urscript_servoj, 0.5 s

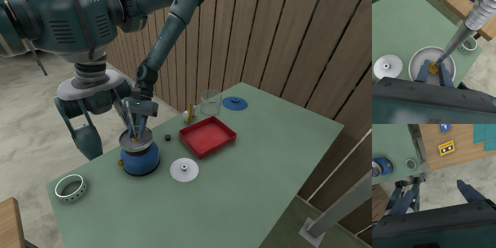R joints 153 -12 118 104 30 75 113, 323 -446 453, 0 0 -100, 0 -100 0, 110. L joints 108 13 -143 118 4 -28 112, 408 -17 142, 37 -56 -74, -84 -55 -1, 25. Torso joints 438. Base. Camera 858 -179 570, -58 50 -65, 65 76 0
servoj([2.6760, -0.2139, 2.0667, 1.8207, 0.5262, 1.3064, 1.9804]) # right
rq_move(0) # right
servoj([1.8785, 0.2287, -2.4957, 2.0666, 0.0777, -0.4943, 1.9461]) # left
rq_move(197) # left
set_torso([0.438])
set_base([0.000, 0.000, 0.0000])

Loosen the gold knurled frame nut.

servoj([2.6762, -0.2142, 2.0671, 1.8233, 0.5270, 1.3039, 1.9794]) # right
servoj([1.6069, 0.0586, -2.1531, 2.0132, 0.6552, -1.4001, 2.1874]) # left
rq_move(255) # left
set_torso([0.439])
set_base([0.000, 0.000, 0.0002])
